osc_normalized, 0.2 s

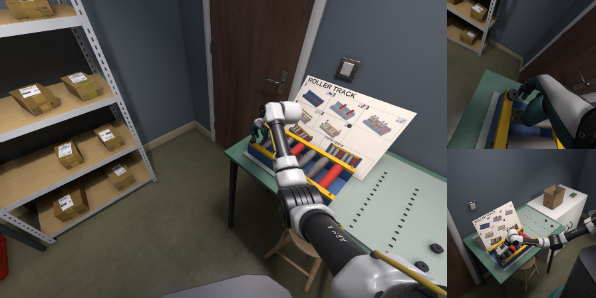R 647 -300 96, 0 0 -100, 97 26 -1, 33, tips 15 23 124, 25 72 126, 6 71 125, -10 41 66, -22 39 59. Base. Camera 74 -19 653, 69 -14 -71, -20 -98 0

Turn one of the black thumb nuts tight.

[0.082, 0.057, 0.004, 0.000, 0.000, 0.000, 0.34, 0.000, 0.000, 0.000, 0.000, 0.000, 0.000, 0.000, 0.000, 0.000, 0.000, 0.000, 0.000, 0.000, 0.000, 0.000, 0.000, 0.000, -0.002]
